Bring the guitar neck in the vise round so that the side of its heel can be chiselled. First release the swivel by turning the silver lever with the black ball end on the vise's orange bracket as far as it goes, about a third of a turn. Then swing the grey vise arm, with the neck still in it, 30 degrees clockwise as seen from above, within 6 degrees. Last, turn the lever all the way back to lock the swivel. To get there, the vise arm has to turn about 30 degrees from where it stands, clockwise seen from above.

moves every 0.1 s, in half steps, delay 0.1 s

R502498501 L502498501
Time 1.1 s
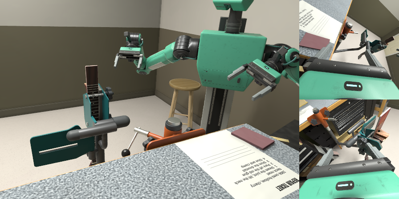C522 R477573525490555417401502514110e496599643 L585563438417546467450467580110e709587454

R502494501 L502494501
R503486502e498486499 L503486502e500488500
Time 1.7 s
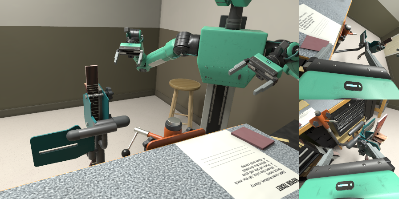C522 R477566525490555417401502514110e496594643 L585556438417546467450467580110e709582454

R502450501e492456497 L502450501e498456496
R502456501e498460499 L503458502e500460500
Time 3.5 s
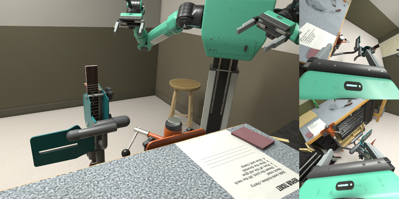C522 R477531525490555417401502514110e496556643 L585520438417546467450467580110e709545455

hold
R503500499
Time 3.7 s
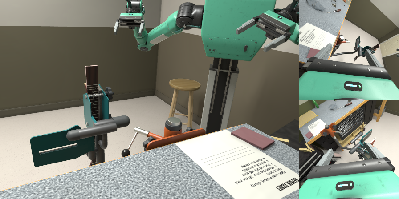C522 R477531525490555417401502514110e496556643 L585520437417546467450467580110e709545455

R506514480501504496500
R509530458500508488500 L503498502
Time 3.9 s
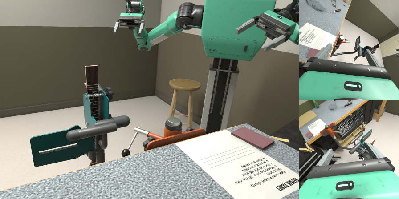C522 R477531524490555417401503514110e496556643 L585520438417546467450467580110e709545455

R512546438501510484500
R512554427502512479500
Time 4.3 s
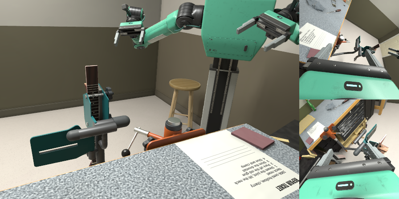C522 R479542509491558419404516522110e488553638 L585520438418546467449467580110e709545455

R511558418501514477500e438470442
R512558417501514477500e436468437
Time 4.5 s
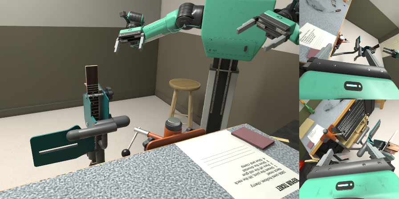C522 R480549500492559419407525527110e482550633 L585520438418546467450467580110e709545454

R512560417499516476500e437464428
R511556418499516476500
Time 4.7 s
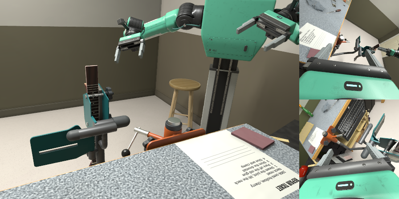C522 R481556490493560420411533532110e475546626 L585520438418546467449467580110e709545454

R509548429501512477500
R506540440500510481500e451442432
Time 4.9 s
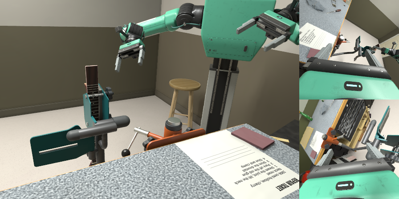C522 R482562481495560420417541537110e468542618 L585520438418546467449467580110e709545454

R506536447499510483500e458440434
R502532453499510483500
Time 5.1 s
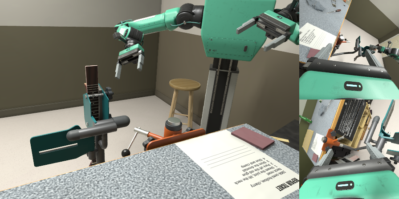C522 R482567475496561421421547540110e463537611 L585520438418546467449467580110e709545454

R500528457499510483500e496536452
R503528456501510484500e515588455
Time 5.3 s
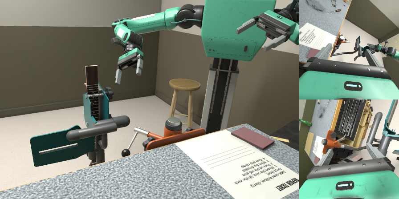C522 R482571470497561421426552543110e460533604 L585520438418546467450467580110e709545454

R506532451499508483500
R504542436498510477500
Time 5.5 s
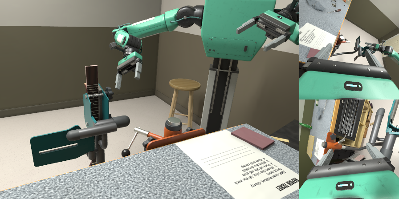C522 R482574464498562421432557546110e462542600 L585520438418546467450467580110e709545454

R504550421500514471500
R505554412500516467500
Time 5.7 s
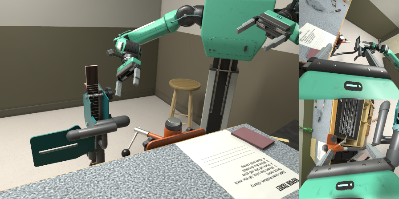C522 R482580456501561421440563548110e465553593 L585520438418546467449467580110e709545454

R503552411500516464500
R500550413501514462500
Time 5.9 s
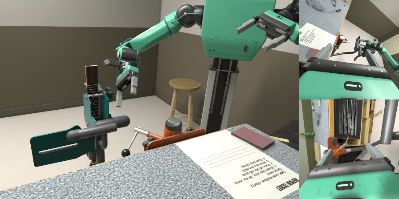C522 R483586446504561421452570552110e470564584 L585520437418546467449467580110e709545454

R496548416499514461500
R492544421500512460500
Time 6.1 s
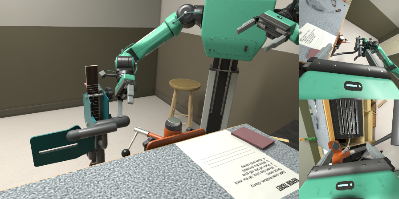C522 R482592436510560421465576554110e474571574 L585520437418546467449467580110e709545454

R491540427501510458500
R489532433503506459500
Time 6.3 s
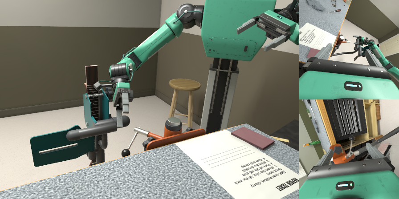C522 R481597427516559421480581556110e479575565 L585520438418546467449467580110e709545454

R492530440506500458500
R496526447510490463500
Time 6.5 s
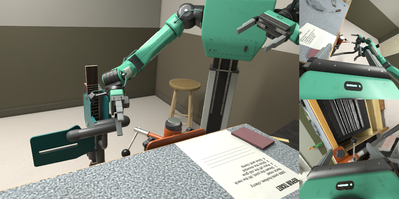C522 R480601419525557422494582557110e482577557 L585520438418546467449467580110e709545454

R504524457514482468500
R513518470515480477500
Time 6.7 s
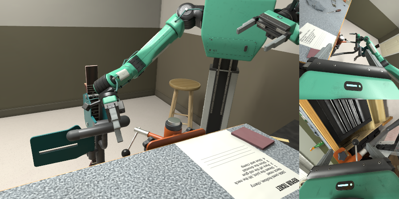C522 R480604413537556426502579561110e485576547 L585520438418546467449467580110e709545454

R517514482513482487500
R510506492508488496500
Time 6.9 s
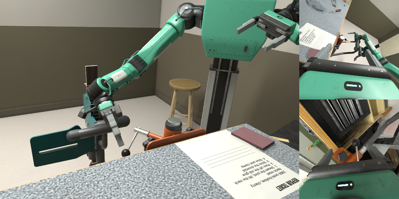C522 R482606410547557432503576565110e487574538 L585520437418546467449467580110e709545454

R504500501
R499498504500500500500
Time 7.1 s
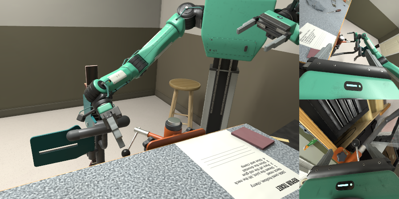C522 R483607409550557435502574567110e488572533 L585520437417546467450467580110e709545454

hold
hold
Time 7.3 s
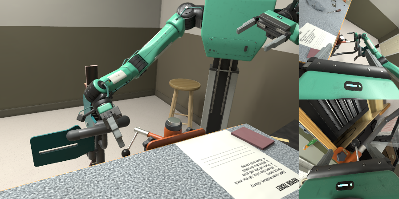C522 R482607410550557435502574567110e488572533 L585520438417546467450467580110e709545454

R502498501
hold
R503496502
R505494503
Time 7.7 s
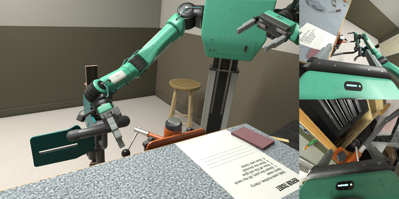C522 R482607409550557435502574567110e488572533 L585520437417546467450467580110e709545454

hold
hold
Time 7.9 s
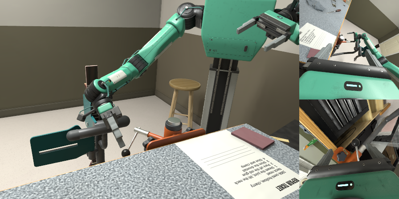C522 R483607410550557435502574567110e488572533 L585520438417546467450467580110e709545454

R501498503
Re489488498
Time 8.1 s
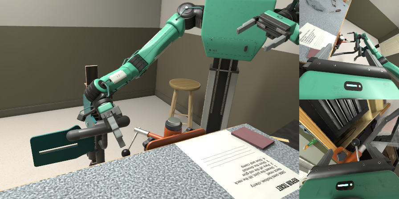C522 R483607410550557435502574567110e488572533 L585520438417546467450467580110e709545454

Re473472501
Re466462501
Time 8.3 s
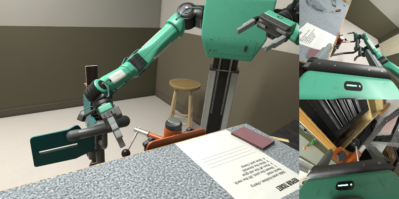C522 R483607410550557435502574567110e487571534 L585520438417546467450467580110e709545454

R499496502e467460500
Re471460497
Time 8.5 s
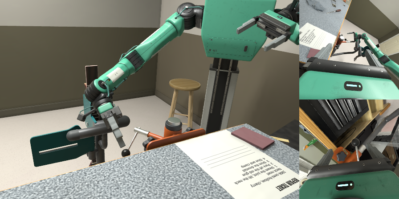C522 R483607410550557435502574567110e483567535 L585520438417546467450467580110e709545454

R501496503e474458495
Re476458493
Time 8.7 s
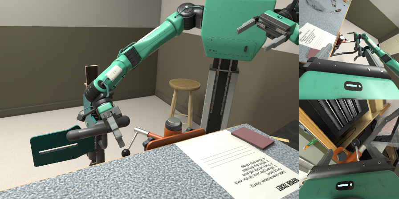C522 R483607410550557435502574567110e479562535 L585520438417546467450467580110e709545454

Re479458491
Re482460488
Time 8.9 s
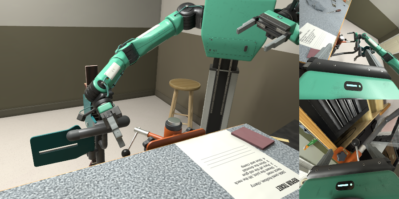C522 R483607410550557435502574567110e476558535 L585520438417546467450467580110e709545454

Re484460487
R499496502e488462485
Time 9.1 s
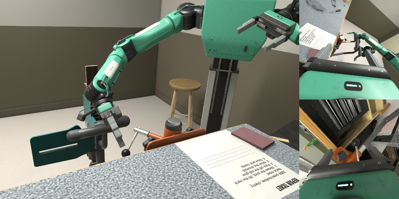C522 R483607410550557435502574567110e473553535 L585520438417546467450467580110e709545454

Re491462485
Re494464484
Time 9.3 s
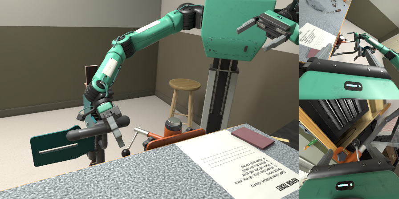C522 R483607410550557435502574567110e471549534 L585520438417546467450467580110e709545454

Re496464481
Re498464482
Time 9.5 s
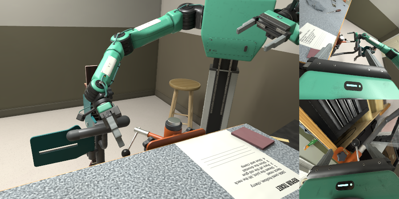C522 R483607410550557435502574567110e470544533 L585520438417546467450467580110e709545454

Re499466480
Re501466477
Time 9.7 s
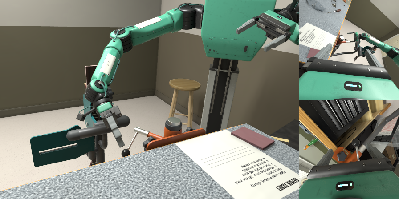C522 R483607410550557435502574567110e469540531 L585520438417546467450467580110e709545454

Re503468478
R502496501
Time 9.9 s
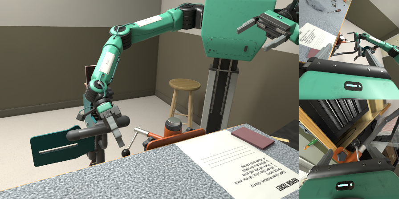C522 R483607410550557435502574567110e469536529 L585520438417546467450467580110e709545454

R502496501
hold
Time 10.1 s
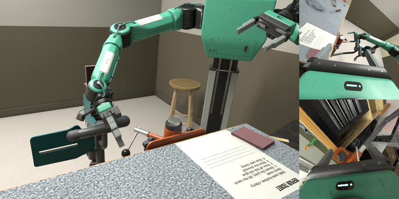C522 R483607410550557435502574567110e468534528 L585520438417546467450467580110e709545454

hold
R511506491
R520518477
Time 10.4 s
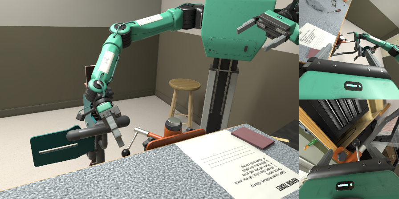C522 R483607409550557435502574567110e468534528 L585520438417546467450467580110e709545454

R525524469
R525522466
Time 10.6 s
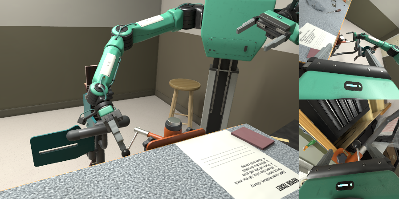C522 R485609406551557436502574567110e471535525 L585520438418546467450467580110e709545454

R523512469499502502500
R516500472
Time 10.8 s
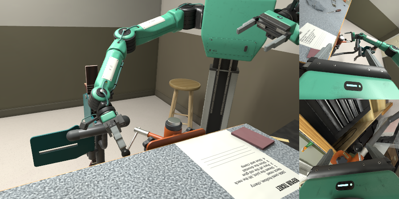C522 R488612402551557436502574567110e475538521 L585520437417546467450467580110e709545454

R509490479
R504486486
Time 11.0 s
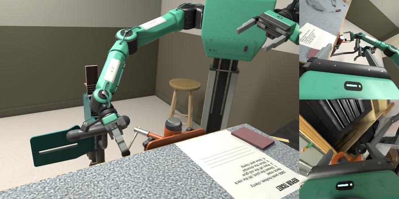C522 R489612399550557435502574567110e477539518 L585520438417546467450467580110e709545454

R500486493
R500486493
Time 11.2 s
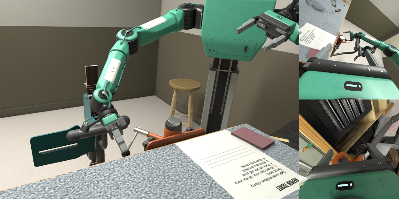C522 R489612399550558436502573568110e478539517 L585520438417546467450467580110e709545454

hold
hold
R503470485492492509500
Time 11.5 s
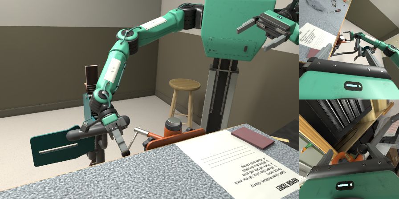C522 R489612399550558436502573568110e478539517 L585520438417546467450467580110e709545454

R505454477483484518500
R506440473477482523500
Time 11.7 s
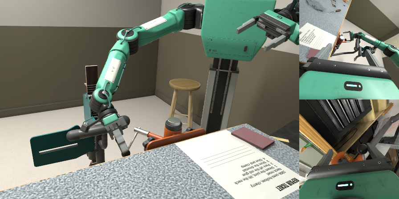C522 R490612399551559437498574568110e478539516 L585520438418546467450467580110e709545454

R504426469474480526500
R505428477474478526500 L505498503
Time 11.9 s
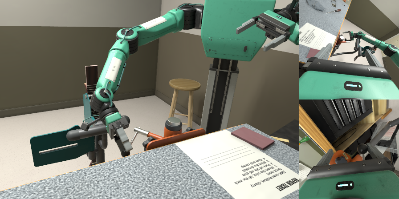C522 R490610398550560437487577563110e478537516 L585520438418546467450467580110e709545454

R510436488475476524500
R512446496476476525500
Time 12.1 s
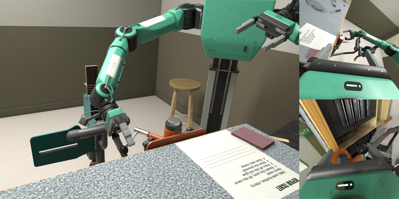C522 R490606397550559437475580555110e477535517 L585520437418546467450467580110e709545454

R513450502479474525500e494480498 L505498503
R513454506480474523500e493480503
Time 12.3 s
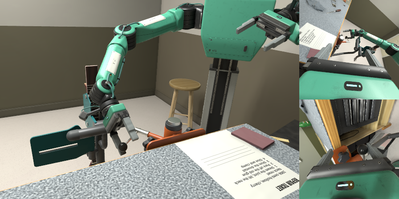C522 R491602397550559437463581546110e475533518 L585520438418546467449467580110e709545454

R512456508480474523500
R511460512480474523500 L503498502
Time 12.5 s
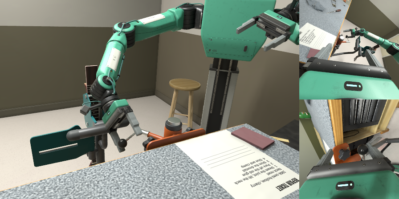C522 R492598397551559437452580537110e474531519 L585520437418546467449467580110e709545454

R511460517480474523500
R513462520480474523500
